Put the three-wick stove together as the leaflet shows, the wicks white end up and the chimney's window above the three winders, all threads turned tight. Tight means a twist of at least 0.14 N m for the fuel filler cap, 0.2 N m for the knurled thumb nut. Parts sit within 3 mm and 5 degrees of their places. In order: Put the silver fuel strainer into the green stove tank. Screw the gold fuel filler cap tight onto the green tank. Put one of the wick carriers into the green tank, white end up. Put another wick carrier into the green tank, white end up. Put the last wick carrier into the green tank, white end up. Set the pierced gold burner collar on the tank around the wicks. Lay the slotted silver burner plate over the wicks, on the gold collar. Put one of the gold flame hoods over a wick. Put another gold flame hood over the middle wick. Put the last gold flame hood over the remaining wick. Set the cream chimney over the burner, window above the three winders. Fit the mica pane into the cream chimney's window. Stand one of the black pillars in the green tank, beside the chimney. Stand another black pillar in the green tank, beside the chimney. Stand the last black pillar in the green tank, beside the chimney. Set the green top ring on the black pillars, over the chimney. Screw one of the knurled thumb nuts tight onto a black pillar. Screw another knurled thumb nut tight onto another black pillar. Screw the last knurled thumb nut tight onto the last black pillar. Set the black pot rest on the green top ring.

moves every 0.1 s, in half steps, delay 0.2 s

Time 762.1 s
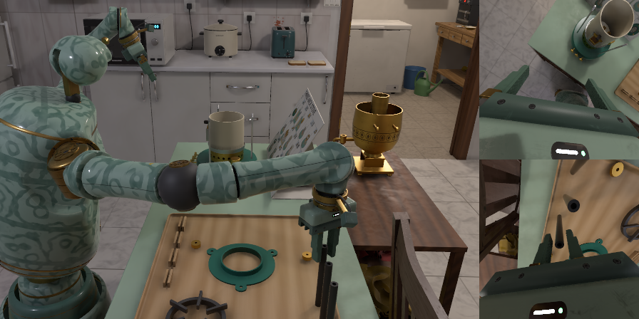C524 R550642443500600501412501452028e479594431 L423591636539590517540500408110e351583656

hold
hold
hold
R498500498
R498500498500500500472
hold
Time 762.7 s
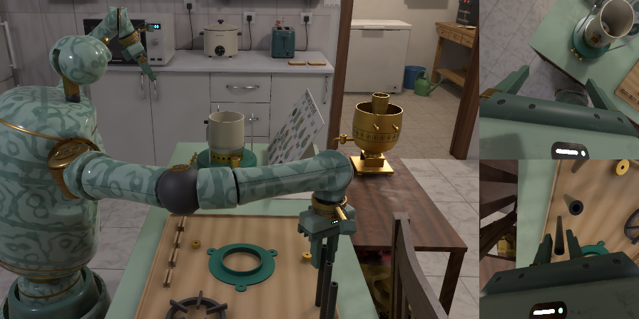C524 R550645443501600501412501452028e479595430 L423591636539590517540500408110e351583656

R500498500
hold
hold
hold
R498486500
R498472500
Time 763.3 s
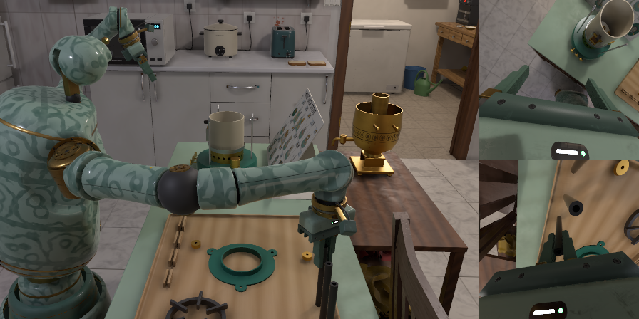C524 R550645443500600501412501452014e479596430 L423591636539591517540500408110e351583656

R498464500
R498458502
R492442513
R484430528
R469432554500502500500
